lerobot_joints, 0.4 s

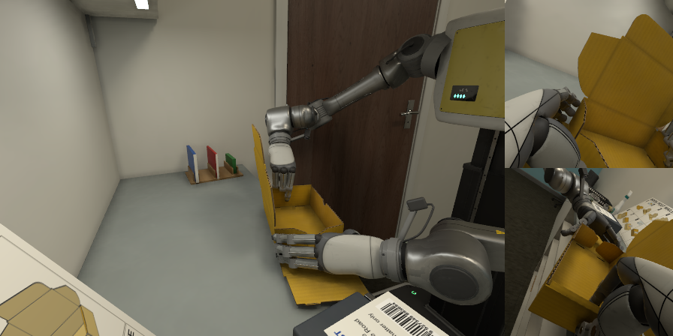R joints 35 47 -42 111 70 -59 -16, 600 -146 36, 4 8 -100, 36 93 8, 0, tips 17 38 134, 18 59 133, 7 49 67, -11 46 60. L joints 32 44 -59 100 52 -6 70, 632 50 33, -7 -91 -41, -99 11 -8, 104, tips 7 27 124, 24 -138 116, 6 -132 122, -11 -130 120. Torso joints 766. Base. Camera 892 441 343, -30 -90 -32, -95 32 -2
{"right_j1.pos": 35.2, "right_j2.pos": 47.4, "right_j3.pos": -41.9, "right_j4.pos": 110.8, "right_j5.pos": 69.9, "right_j6.pos": -58.7, "right_j7.pos": -16.3, "right_grip.pos": 0, "right_thumb_x.pos": 16.6, "right_thumb_y.pos": 38.4, "right_thumb_z.pos": 133.8, "right_index_x.pos": 17.9, "right_index_y.pos": 59.1, "right_index_z.pos": 132.8, "right_middle_x.pos": 6.8, "right_middle_y.pos": 48.7, "right_middle_z.pos": 66.6, "right_ring_x.pos": -10.9, "right_ring_y.pos": 46.5, "right_ring_z.pos": 59.9, "left_j1.pos": 31.9, "left_j2.pos": 44.5, "left_j3.pos": -58.8, "left_j4.pos": 99.9, "left_j5.pos": 51.9, "left_j6.pos": -5.9, "left_j7.pos": 69.8, "left_grip.pos": 100, "left_thumb_x.pos": 6.8, "left_thumb_y.pos": 27.3, "left_thumb_z.pos": 124.2, "left_index_x.pos": 24.0, "left_index_y.pos": -137.6, "left_index_z.pos": 116.3, "left_middle_x.pos": 6.0, "left_middle_y.pos": -131.6, "left_middle_z.pos": 121.9, "left_ring_x.pos": -11.4, "left_ring_y.pos": -130.2, "left_ring_z.pos": 119.9, "t1.pos": 765.6, "forward.pos": 0.0, "left.pos": 0.0, "turn_left.pos": 0.0}

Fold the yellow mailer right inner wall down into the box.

{"right_j1.pos": 35.0, "right_j2.pos": 47.3, "right_j3.pos": -42.0, "right_j4.pos": 110.7, "right_j5.pos": 70.0, "right_j6.pos": -58.5, "right_j7.pos": -16.5, "right_grip.pos": 0, "right_thumb_x.pos": 17.6, "right_thumb_y.pos": 52.4, "right_thumb_z.pos": 128.8, "right_index_x.pos": 19.4, "right_index_y.pos": 50.6, "right_index_z.pos": 129.9, "right_middle_x.pos": 6.8, "right_middle_y.pos": 48.5, "right_middle_z.pos": 68.0, "right_ring_x.pos": -10.9, "right_ring_y.pos": 45.9, "right_ring_z.pos": 60.6, "left_j1.pos": 34.9, "left_j2.pos": 49.6, "left_j3.pos": -61.9, "left_j4.pos": 102.6, "left_j5.pos": 53.6, "left_j6.pos": -3.8, "left_j7.pos": 69.1, "left_grip.pos": 100, "left_thumb_x.pos": 5.9, "left_thumb_y.pos": 31.2, "left_thumb_z.pos": 122.2, "left_index_x.pos": 25.1, "left_index_y.pos": -134.5, "left_index_z.pos": 120.0, "left_middle_x.pos": 6.0, "left_middle_y.pos": -130.9, "left_middle_z.pos": 123.9, "left_ring_x.pos": -11.4, "left_ring_y.pos": -131.2, "left_ring_z.pos": 119.9, "t1.pos": 765.8, "forward.pos": 0.0, "left.pos": 0.0, "turn_left.pos": 0.0}
